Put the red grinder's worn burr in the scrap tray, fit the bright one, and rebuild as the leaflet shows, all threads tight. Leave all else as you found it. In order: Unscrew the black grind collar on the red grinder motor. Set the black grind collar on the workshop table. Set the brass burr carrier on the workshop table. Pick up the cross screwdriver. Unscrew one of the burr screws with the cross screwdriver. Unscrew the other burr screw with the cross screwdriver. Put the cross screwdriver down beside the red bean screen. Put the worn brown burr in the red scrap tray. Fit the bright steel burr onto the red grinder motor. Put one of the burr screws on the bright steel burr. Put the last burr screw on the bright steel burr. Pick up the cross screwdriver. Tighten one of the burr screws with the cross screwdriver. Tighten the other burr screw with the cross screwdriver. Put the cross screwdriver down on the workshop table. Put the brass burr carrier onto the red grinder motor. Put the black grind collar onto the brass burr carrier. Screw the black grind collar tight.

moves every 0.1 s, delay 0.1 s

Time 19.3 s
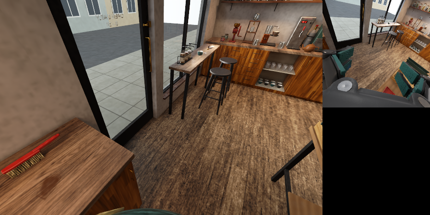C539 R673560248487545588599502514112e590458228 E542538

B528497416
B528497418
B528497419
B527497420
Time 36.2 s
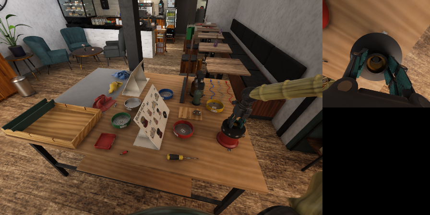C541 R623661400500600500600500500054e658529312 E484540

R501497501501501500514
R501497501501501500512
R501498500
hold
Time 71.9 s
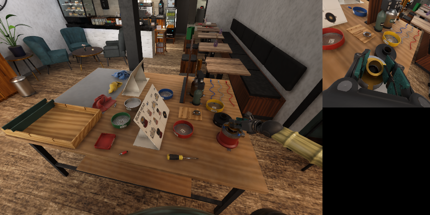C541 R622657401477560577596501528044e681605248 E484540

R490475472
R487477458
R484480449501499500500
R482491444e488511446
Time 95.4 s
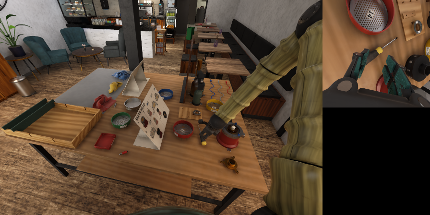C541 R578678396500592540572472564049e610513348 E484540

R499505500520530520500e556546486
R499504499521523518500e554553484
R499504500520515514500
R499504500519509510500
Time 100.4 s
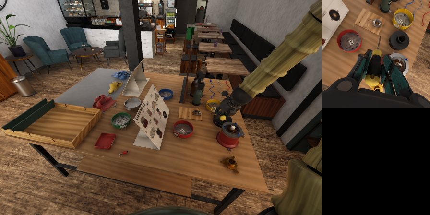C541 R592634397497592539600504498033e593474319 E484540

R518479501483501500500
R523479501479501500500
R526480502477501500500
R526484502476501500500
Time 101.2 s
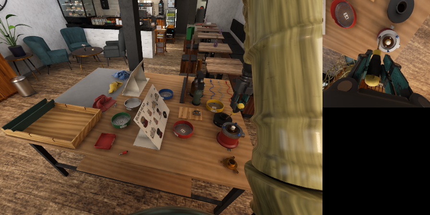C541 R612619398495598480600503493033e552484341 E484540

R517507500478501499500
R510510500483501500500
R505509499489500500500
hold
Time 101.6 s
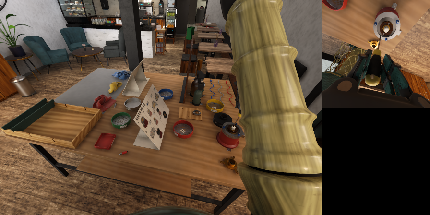C541 R618620398495588454600501492033e553500354 E484540

R499500499499500499500
hold
hold
R502502504
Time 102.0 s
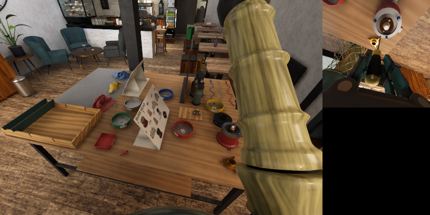C541 R619622398496585448600500492033e553503357 E484540

R504503509
R505504515
R507503520501500500500
R508504522
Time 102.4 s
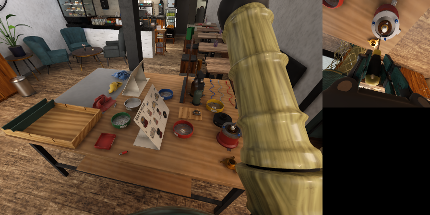C541 R621623402496585448600500491033e555506358 E484540

R508504521502500500500
R506504517
R504504511
R501506505
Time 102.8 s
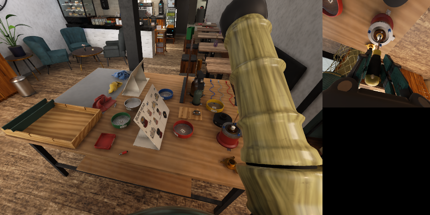C541 R624625410496586449600500491033e559512362 E484540

R500509501
R499509499
R499506500
hold
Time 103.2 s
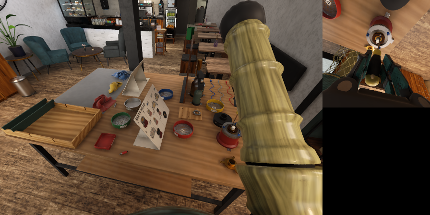C541 R625629412496586449600500492033e560515363 E484540

hold
hold
hold
R500500499
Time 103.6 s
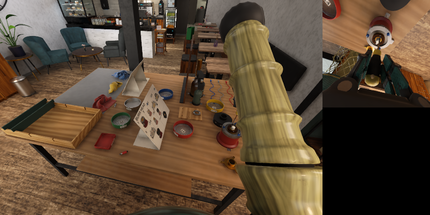C541 R625630412496586449600500492033e560516363 E484540

hold
R500501498
R499502498
R499503497
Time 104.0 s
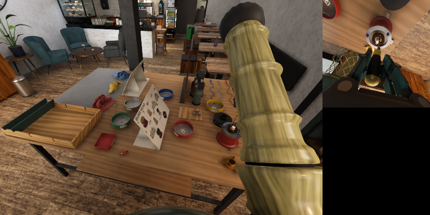C541 R625630412496586449600500492033e560516363 E484540

R499503497
R500503498
R500505498
hold
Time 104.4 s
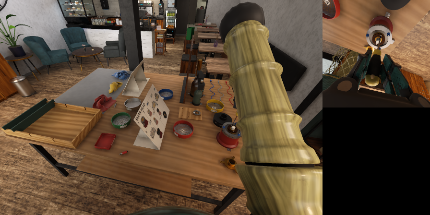C541 R625631411495586450600500491033e560516364 E484540

hold
R500503499508500499500
R500501500516500499500
R500500499519500499500
R499500499518500499500
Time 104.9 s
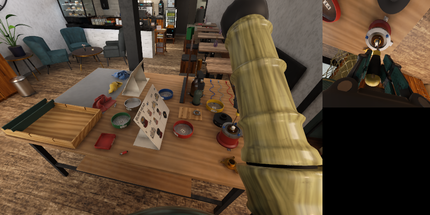C541 R625631411497591459600500492033e559511361 E484540

R499501500518500499500e507467477
R499501499517500500500
R499501498518500500500
R499501498517500500500
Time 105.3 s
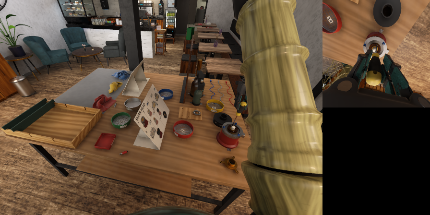C541 R625630411500598480600499492033e561497352 E484540

R499501499511500500500
hold
hold
R497502498501478501500
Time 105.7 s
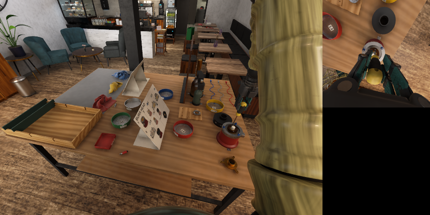C541 R625629410501600498600499492032e564490346 E484540

R496502493502456501500
R497502492501447502500e545485478
R499502495499447502500e546490480
R499501499498447501500e543494482
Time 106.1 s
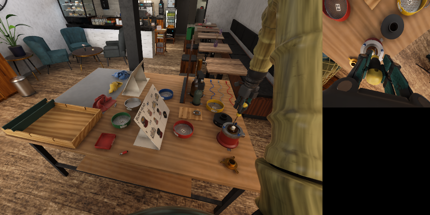C541 R624630408502600501590498543032e574485340 E484540

R498501498499447501500
R498501497500447501500
R498501497500447502500
R499500497499447501500
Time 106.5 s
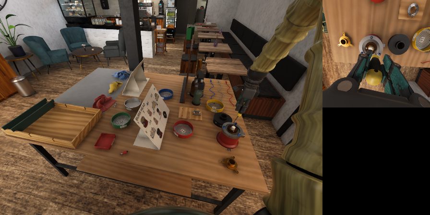C541 R623630407502600500533499595031e590483332 E484540

R500500497499447501500e545506480
R501500497499447501500
R501500497499448501500
R502500497499448501500e545514481
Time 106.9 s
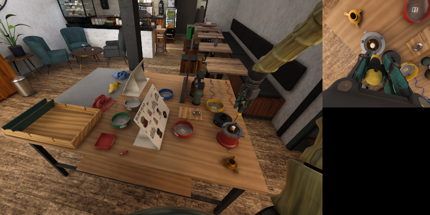C541 R623630406501600501454500589031e608484324 E484540

R502500498499447500500
R502500498499447500500e544519482
R502500498499451500500
R502500499500470501500
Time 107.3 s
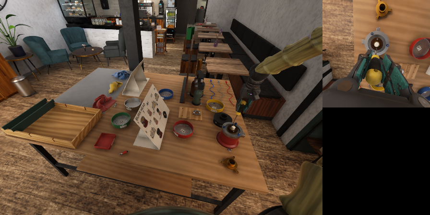C541 R624630406501600501408500539031e625490316 E484540

hold
R499500500499499500500
hold
hold
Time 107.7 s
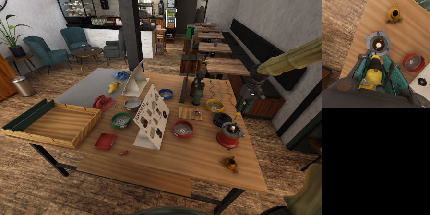C541 R624630406500600500400500503031e631494314 E484540

R500496498
R500492499500502500500
R500490500500513500500
R498489501500527500500e482488504
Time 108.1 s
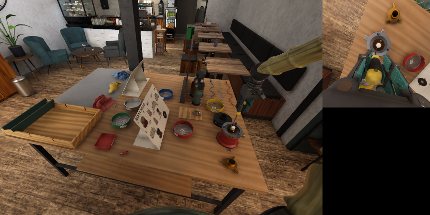C541 R624629405500600500400500504031e631493313 E484540

R497489502500539500500e474484508
R498489503500547500500e465482512
R499489505500551500500e461484515
R500491507500552500500e460487517
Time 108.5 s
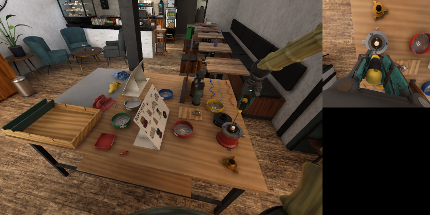C541 R624625406500600500412500547031e619486316 E484540

R501493509500552500500e460490519
R501494510500552500500e460493520
R499495510500552500500e460496521
R499495510500552500500e460499521
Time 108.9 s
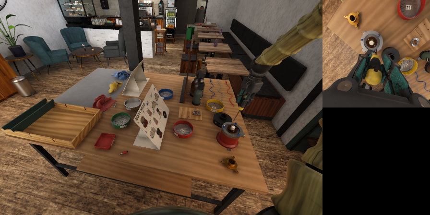C541 R625621410500600500481500598031e602482324 E484540

R500496509500552500500e460501521
R500497509501552500500e461504521
R500498508501551500500e461506520
R500499507500552500500e461509521
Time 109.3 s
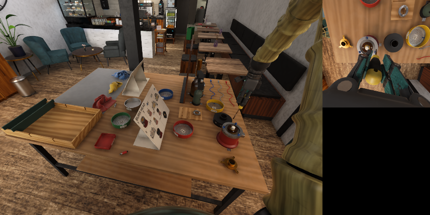C541 R625620415500600500556500583031e585482333 E484540

R499499506500552499500e462510520
R499499504500550499500e463511519
R500499502500541500500
R500499501500529500500
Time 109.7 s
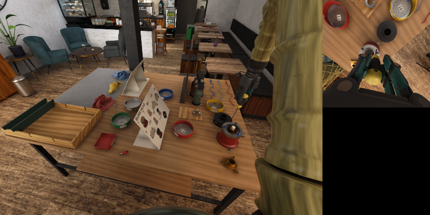C541 R625620417500600500596500528031e569486341 E484540

R500499499500515500500
R500499499500505500500
hold
hold
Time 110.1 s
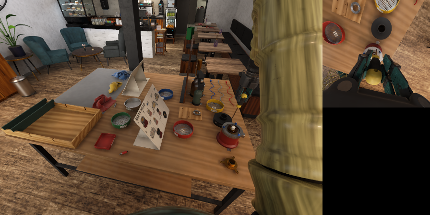C541 R625620418500600500600500492031e563488344 E484540

R498502495500500500500
R497504489
R497505483
R497504481
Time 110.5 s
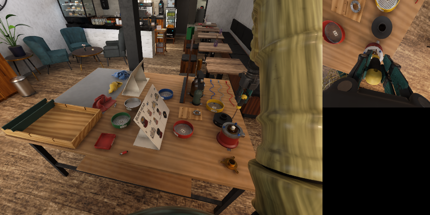C541 R625621415500600500600500491031e563488343 E484540

R497504483
R497505487
R498508493
R499510498
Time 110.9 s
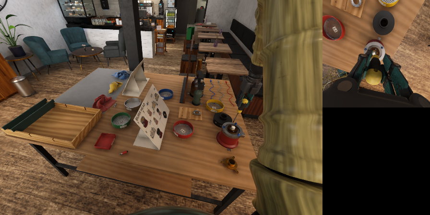C541 R624623409500600500600500491031e563485341 E484540

R500509500
R500506500
hold
hold
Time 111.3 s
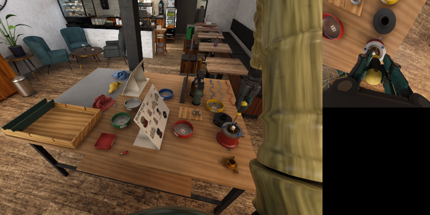C541 R624627408500600500600500492031e564487343 E484540

hold
hold
R500502499
R501504498
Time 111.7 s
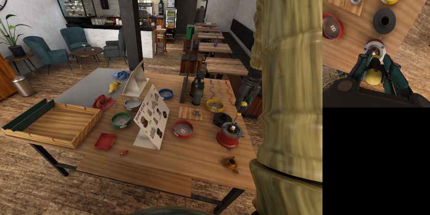C541 R624627408500600500600500491031e564487343 E484540

R500505498
R500504499
R499503499
hold
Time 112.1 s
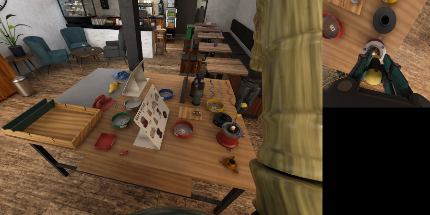C541 R624629408500600500600500491031e565488344 E484540

hold
R499502500500477500500
R498502499500453500500e535491485
R499502498500444500500
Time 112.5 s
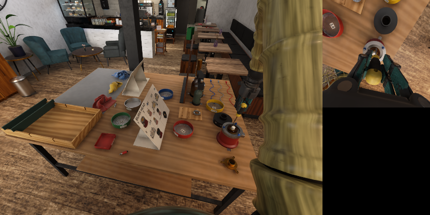C541 R624629408500600500600500505031e567487343 E484540

R499502498500444501500e547491480
R499502499500444501500
R499502499500443501500
R499501498500443502500
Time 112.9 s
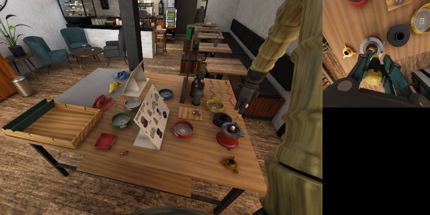C541 R623630407501600499572499570031e584483335 E484540

R499501498500443502500e549503478
R499501498500444501500
R500501498500444501500e548508479
R500501498500443501500
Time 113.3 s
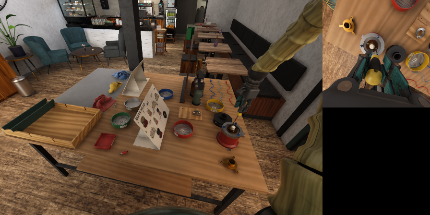C541 R623630406501600500484500599031e601483327 E484540

R501501498499443501500
R501501498499444501500e549518480
R501501499499444501500
R502501499499443501500
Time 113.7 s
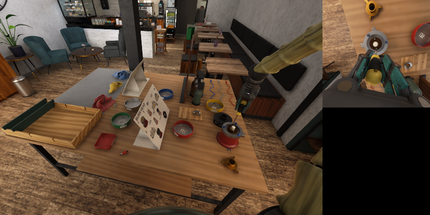C541 R624630406501600500416501554031e620488319 E484540

R502501500499444501500e545527481
R501501500500444501500
R501501500500444501500
R501500500500443501500e536530486
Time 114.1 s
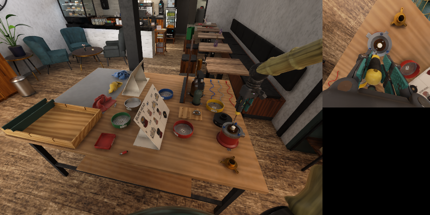C541 R624630406501600500404501473031e637498312 E484540

R500500501499443500500e535533487
R500500501500444500500
R500501501500445501500e527531490
R499500501500445501500
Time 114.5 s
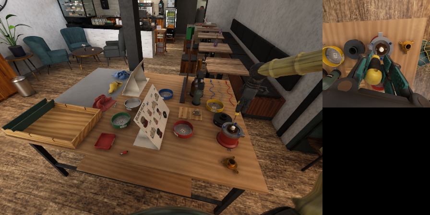C541 R625630407501600500457500410031e651510306 E484540

R498500501500446500500e520529493
R498501501500447500500
R498501500500447501500e517527494
R498501500499447501500e516526494
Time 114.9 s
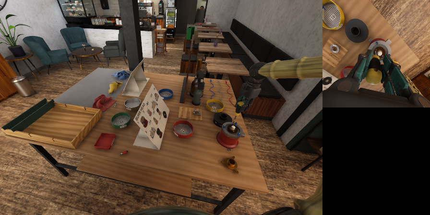C541 R625630407501600500537500407031e659521304 E484540

R498501499499446500500
R498501499499447500500e511523497
R497500499499447500500
R498500499499460500500e507515498
